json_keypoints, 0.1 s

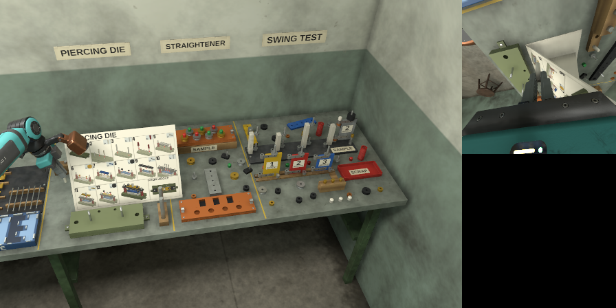R 532 -173 181, 3 -34 -94, 100 7 0, 9. Base. Camera -654 -612 1300, 74 -12 -67, -13 -99 3
{"arm": {"points": [529.4, -132.5, 293.5, 518.1, -174.2, 180.6, 546.8, -172.1, 180.6]}, "base": [0.0, 0.0, 0.000]}

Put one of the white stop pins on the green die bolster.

{"arm": {"points": [482.8, -174.2, 258.5, 475.6, -215.6, 145.7, 495.9, -214.1, 145.7]}}
